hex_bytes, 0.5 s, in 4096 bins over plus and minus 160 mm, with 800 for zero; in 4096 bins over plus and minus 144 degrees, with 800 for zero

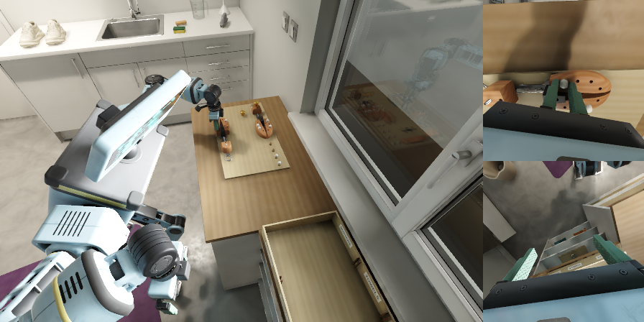R -174 650 180, 0 100 0, 4 0 100, 110. L -159 879 1051, 0 100 0, 6 0 100, 20. Base. Camera 945, -2 74 67, 100 2 0

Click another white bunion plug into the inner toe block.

8008008008008008000007347866E48007FF7C0B73800800800
